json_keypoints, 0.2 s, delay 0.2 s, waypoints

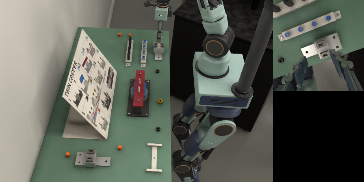R 263 -299 120, 1 1 -100, -9 -100 -1, 56. Base. Camera 306 1075 1144, 4 -69 -73, -100 -7 1
{"arm": {"points": [261.8, -300.4, 240.1, 266.3, -261.0, 120.6, 259.2, -337.0, 119.7]}, "base": [0.0, 0.0, 0.000]}

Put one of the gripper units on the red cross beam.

{"arm": {"points": [259.5, -310.6, 219.9, 260.2, -272.5, 100.1, 260.4, -347.9, 99.8]}, "base": [-0.2, 0.1, 0.000]}
